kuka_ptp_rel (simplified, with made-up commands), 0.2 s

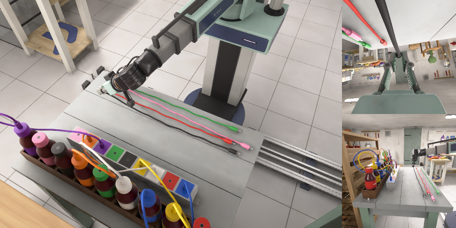R joints 14 79 66 65 -49 -73 -85, 614 -308 877, 0 -74 -67, 99 -7 8, 15. Torso joints 649. Base. Camera 1108 287 1666, -52 -29 -80, -48 88 -1

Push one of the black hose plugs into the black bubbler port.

PTP_REL {A1 1.22, A2 4.11, A3 17.8, A4 17.8, A5 9.87, A6 -2.92, A7 2.88}
GRIP(0.0)
